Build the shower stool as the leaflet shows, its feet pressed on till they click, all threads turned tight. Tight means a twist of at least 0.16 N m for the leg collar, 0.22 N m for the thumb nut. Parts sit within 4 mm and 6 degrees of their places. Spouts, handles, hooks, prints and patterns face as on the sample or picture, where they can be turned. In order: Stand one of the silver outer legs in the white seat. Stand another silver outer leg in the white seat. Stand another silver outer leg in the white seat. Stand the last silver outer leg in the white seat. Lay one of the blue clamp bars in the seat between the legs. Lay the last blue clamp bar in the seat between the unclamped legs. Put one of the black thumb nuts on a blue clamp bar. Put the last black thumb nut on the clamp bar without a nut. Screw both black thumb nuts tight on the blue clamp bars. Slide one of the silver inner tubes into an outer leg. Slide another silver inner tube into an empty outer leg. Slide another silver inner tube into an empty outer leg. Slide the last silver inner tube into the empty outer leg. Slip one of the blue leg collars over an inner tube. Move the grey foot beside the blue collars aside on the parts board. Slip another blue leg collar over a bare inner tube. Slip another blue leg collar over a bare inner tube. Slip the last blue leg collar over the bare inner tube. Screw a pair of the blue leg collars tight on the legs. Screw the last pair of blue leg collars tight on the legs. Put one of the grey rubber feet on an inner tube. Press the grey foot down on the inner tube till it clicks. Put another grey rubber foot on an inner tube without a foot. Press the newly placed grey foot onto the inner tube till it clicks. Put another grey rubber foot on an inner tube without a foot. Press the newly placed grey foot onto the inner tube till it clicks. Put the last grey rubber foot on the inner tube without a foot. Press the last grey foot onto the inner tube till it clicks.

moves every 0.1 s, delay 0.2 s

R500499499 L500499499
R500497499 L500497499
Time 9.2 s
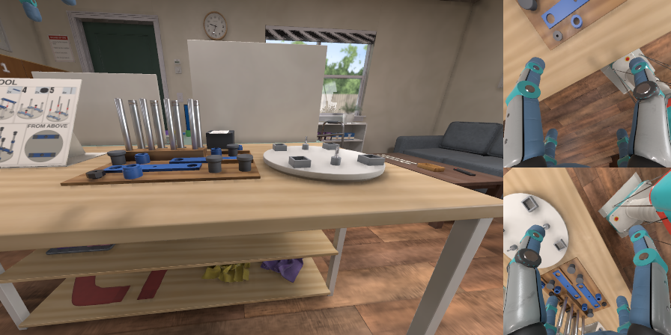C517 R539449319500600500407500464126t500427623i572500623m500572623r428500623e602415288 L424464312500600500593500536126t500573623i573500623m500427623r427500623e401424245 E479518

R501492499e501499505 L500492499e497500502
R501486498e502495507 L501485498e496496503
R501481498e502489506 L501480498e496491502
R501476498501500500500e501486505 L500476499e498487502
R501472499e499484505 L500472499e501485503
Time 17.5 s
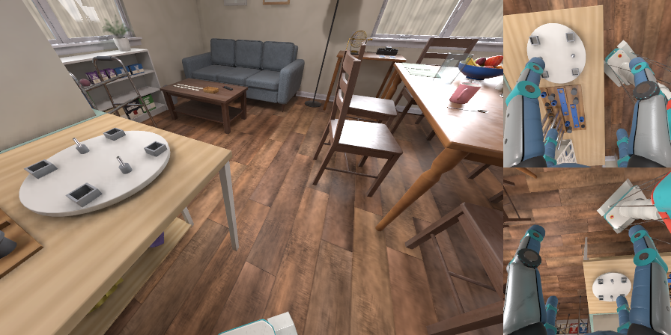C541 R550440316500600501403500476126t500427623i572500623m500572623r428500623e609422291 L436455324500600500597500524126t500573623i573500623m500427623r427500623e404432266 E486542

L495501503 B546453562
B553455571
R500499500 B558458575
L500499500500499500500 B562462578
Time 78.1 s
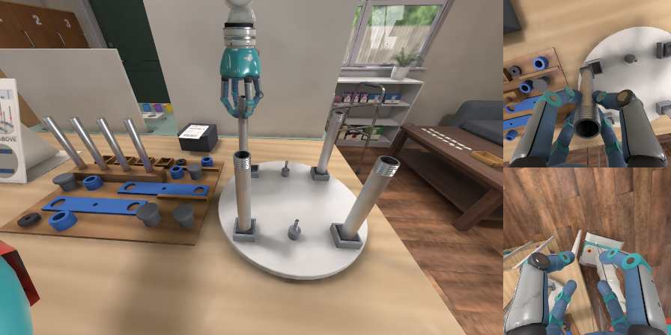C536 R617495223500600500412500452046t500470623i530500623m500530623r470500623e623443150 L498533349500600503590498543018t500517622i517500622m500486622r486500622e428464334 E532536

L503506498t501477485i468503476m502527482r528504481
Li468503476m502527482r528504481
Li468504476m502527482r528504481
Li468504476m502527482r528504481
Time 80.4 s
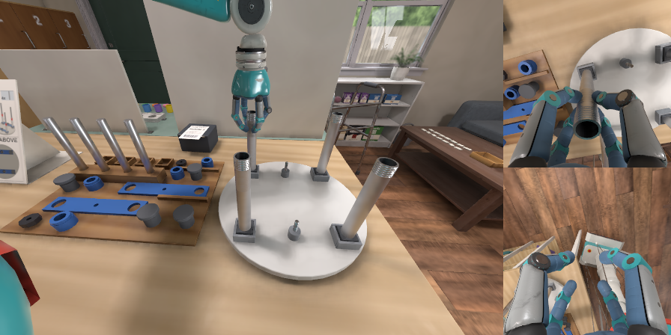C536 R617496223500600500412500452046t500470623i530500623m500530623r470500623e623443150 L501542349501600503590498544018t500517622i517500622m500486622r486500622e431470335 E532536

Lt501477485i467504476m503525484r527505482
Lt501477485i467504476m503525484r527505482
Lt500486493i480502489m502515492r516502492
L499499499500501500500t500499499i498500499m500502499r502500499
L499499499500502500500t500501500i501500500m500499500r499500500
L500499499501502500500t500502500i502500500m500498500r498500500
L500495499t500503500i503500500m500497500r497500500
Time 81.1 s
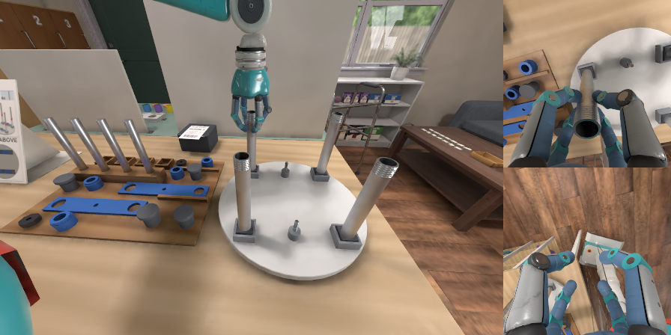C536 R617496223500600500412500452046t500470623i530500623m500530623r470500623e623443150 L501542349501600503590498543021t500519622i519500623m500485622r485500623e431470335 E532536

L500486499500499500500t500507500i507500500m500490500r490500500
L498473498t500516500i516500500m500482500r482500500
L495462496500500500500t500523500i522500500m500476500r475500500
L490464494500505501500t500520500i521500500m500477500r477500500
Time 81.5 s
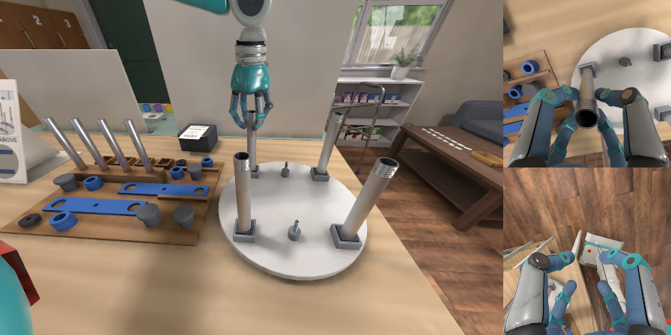C536 R617496223500600500412500452046t500470623i530500623m500530623r470500623e623443150 L501538348501600504590498543032t500524623i524500623m500479622r479500623e431468334 E532536

L486477491500512501500t500512500m500485500
L481490489500517500500i507500500r492500500
L476498488500518500500
L474502487500519501500m500498500
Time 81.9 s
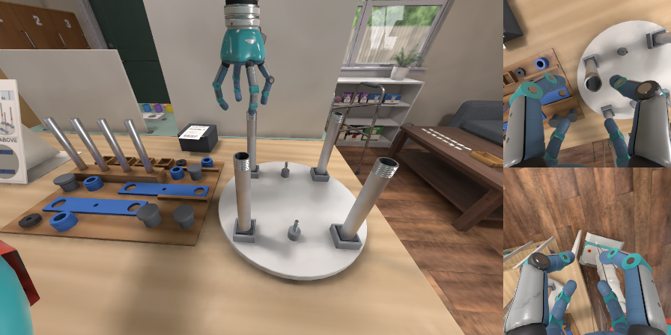C536 R617496223500600500412500452046t500470623i530500623m500530623r470500623e623443150 L496526346501600504595498532077t500546623i545500623m500455623r455500623e426462334 E532536

L478504488500519501500
L481506490500519501500
L481508490500519501500
L479510490500518501500
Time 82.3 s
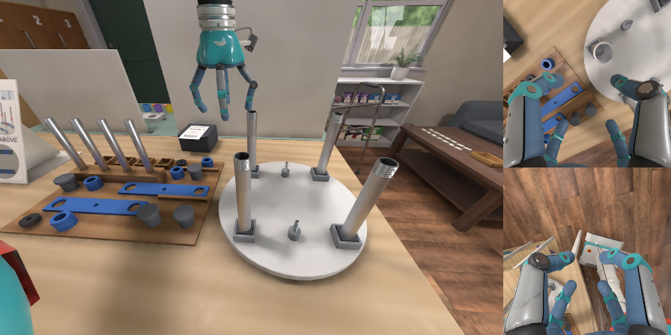C536 R617496223500600500412500452046t500470623i530500623m500530623r470500623e623443151 L487528341501600504600498504080t500547623i547500623m500453623r453500623e416461331 E532536

L478511490500518501500
L477511490500519501500
L477511490500519501500
L477511491499518501500
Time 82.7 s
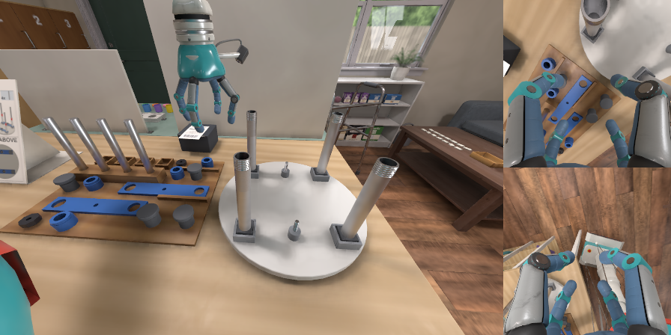C536 R617496223500600500412500452046t500470623i530500623m500530623r470500623e623443150 L478533336501600503597500476080t500547623i547500623m500453623r453500623e408461328 E532536

L477511492499518500500
L477511492500518500500
L477511491500519501500
L477511492500519501500
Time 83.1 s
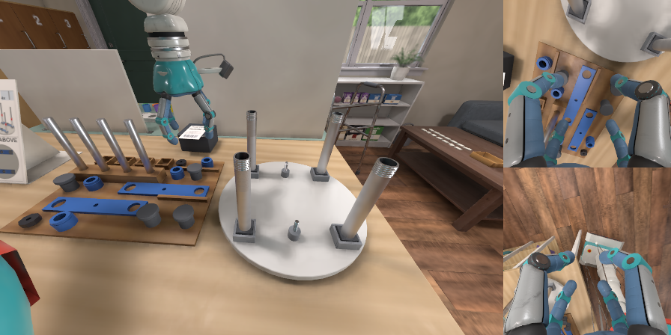C536 R617496223500600500412500452046t500470623i530500623m500530623r470500623e623443150 L468538332502600502587499451080t500547623i547500623m500453623r453500623e399461324 E532536

L477511493500518501500e484495489
L477511493500518501500e485494489
L477511493500519501500
L477512493500519501500
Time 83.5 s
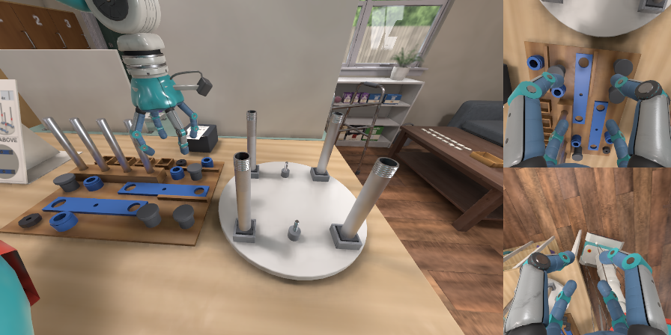C536 R617496223500600500412500452046t500470623i530500623m500530623r470500623e623443150 L458543329502600502570500429080t500547623i547500623m500453623r453500623e392460319 E532536

L476511494500518501500
L476511494500519501500
L476511494500519501500
L476511495500519501500
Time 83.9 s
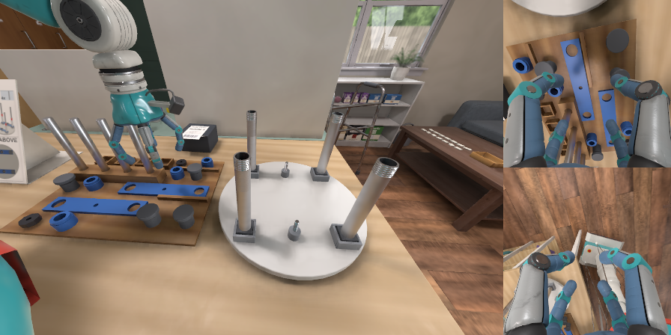C536 R617496223500600500412500452046t500470623i530500623m500530623r470500623e623443150 L448548326501600502548501412080t500547623i547500623m500453623r453500623e386459314 E532536

L476511495500518501500
L477511495499518501500
L476511495499519501500
L476511496500519500500
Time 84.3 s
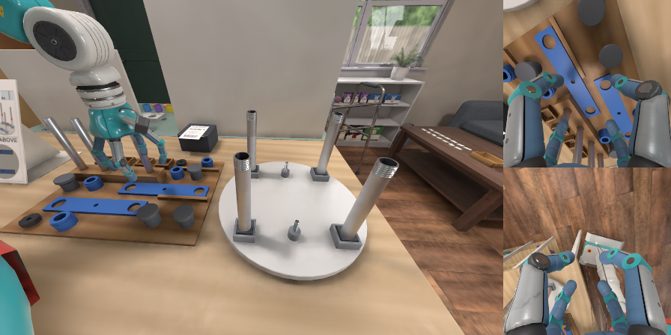C536 R617496223500600500412500452046t500470623i530500623m500530623r470500623e623443150 L438554324501600502522501402080t500547623i547500623m500453623r453500623e381457309 E532536

L476511497500519500500
L475511497500518501500
L476511497500518501500
L476511497500519501500
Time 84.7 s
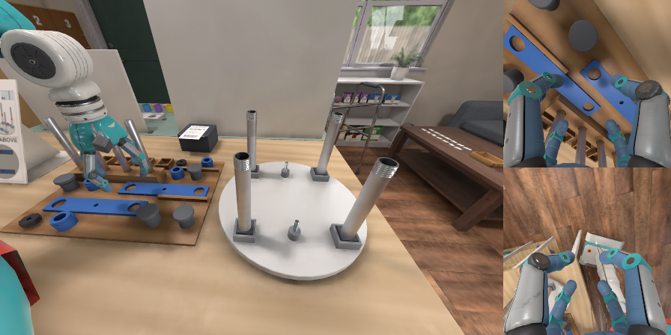C536 R617496223500600500412500452046t500470623i530500623m500530623r470500623e623443151 L428559322501600501494501400080t500547623i547500623m500453623r453500623e378456305 E532536

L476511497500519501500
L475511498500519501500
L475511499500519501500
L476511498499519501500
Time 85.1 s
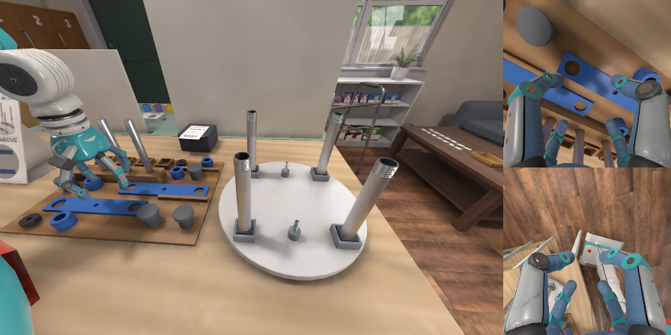C536 R617496223500600500412500452046t500470623i530500623m500530623r470500623e623443151 L417564321500600501467501406080t500547623i547500623m500453623r453500623e376454301 E532536

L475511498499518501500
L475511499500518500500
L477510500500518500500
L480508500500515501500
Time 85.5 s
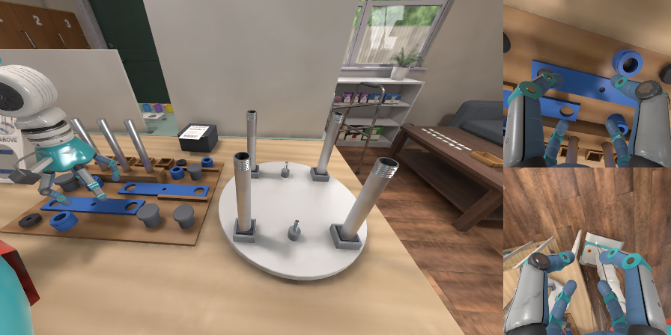C536 R617496223500600500412500452046t500470623i530500623m500530623r470500623e623443150 L407569321500600500442500418080t500547623i547500623m500453623r453500623e374454300 E532536

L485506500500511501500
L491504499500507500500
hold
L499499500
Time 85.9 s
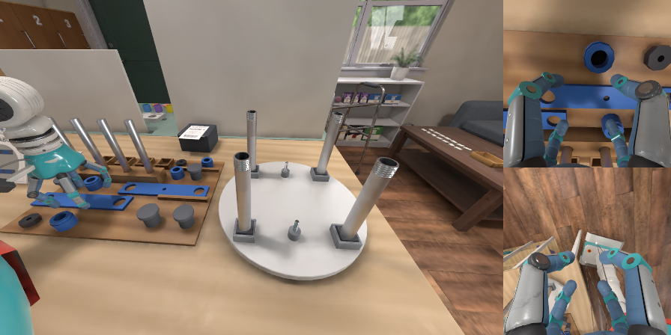C536 R617496223500600500412500452046t500470623i530500623m500530623r470500623e623443150 L399573321500600501426501432080t500547623i547500623m500453623r453500623e374455299 E532536

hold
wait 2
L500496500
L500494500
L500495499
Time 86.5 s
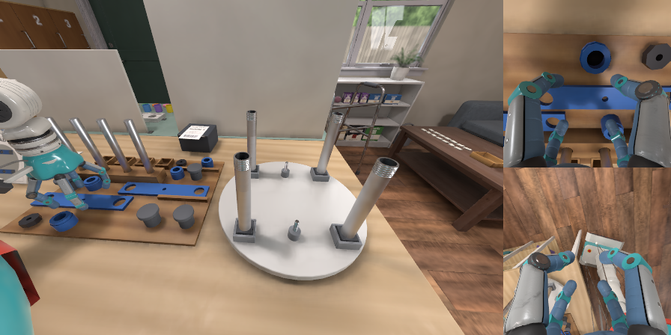C536 R617496223500600500412500452046t500470623i530500623m500530623r470500623e623443150 L399573321500600501426501433080t500547623i547500623m500453623r453500623e374455299 E532536

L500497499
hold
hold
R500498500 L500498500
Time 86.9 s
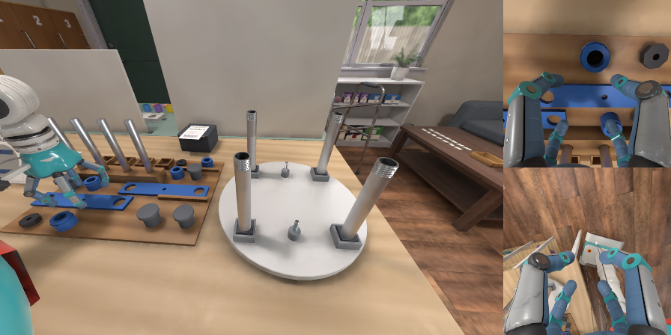C536 R617496223500600500412500452046t500470623i530500623m500530623r470500623e623443151 L398572321500600501426501433080t500547623i547500623m500453623r453500623e373454298 E532536

R500493499e500496500 L500494500e500496500
R500485499e501490500 L500486500e499489499
R500479499e501485500 L500479500e498482498
R500476500e502484501 L499475499e498479497
R500477500e502485501 L500477499e498480497
